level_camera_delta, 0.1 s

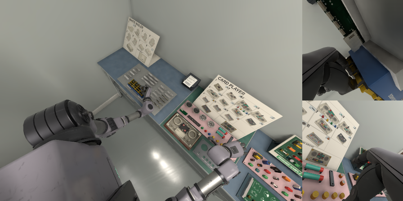R 488 731 31, 39 92 3, 89 -38 26, 96, tips 15 -12 123, 26 105 124, 5 106 125, -16 106 122, -40 102 103. L -80 784 500, -68 5 73, -73 -8 -67, 0, tips 23 -37 125, 21 -52 124, 5 -36 73, -11 -33 67, -26 -32 63. Base. Camera 869, 0 90 43, 100 0 0

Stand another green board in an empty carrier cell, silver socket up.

R500500500 L502502501498500503500t501492498i499507497m500501500r500500500l500500499
